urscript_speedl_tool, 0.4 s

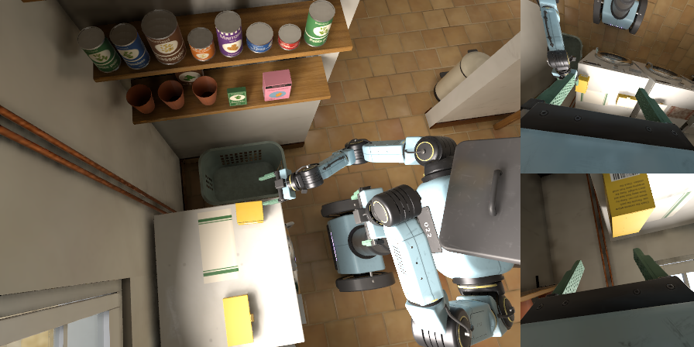R 25 1174 264, -81 57 -12, 15 0 -99, 90. L 274 806 105, 0 100 0, 15 0 -99, 110. Camera 1355, 1 96 27, 100 -1 0

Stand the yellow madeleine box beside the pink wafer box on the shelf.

speedl(in_tool([0.115, 0.139, 0.040, 0.04, 0.00, 0.03]), a=5) # right
rq_move(1) # right
speedl(in_tool([0.000, 0.000, 0.000, 0.00, 0.00, 0.00]), a=5) # left
rq_move(0) # left
